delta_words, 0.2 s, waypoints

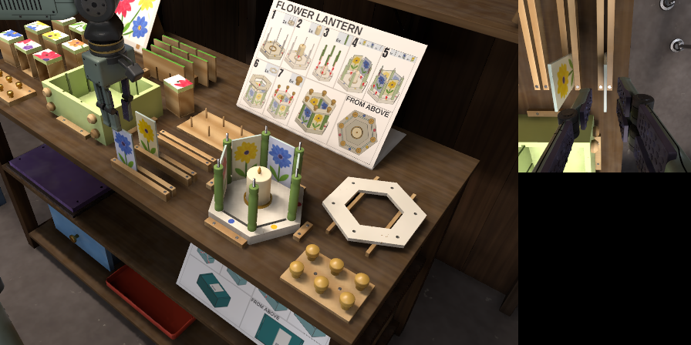R -265 551 826, 0 100 0, -62 0 -79, 28. Camera 701, 3 64 77, 100 -4 0

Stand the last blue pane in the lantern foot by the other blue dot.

R down 24 near 1
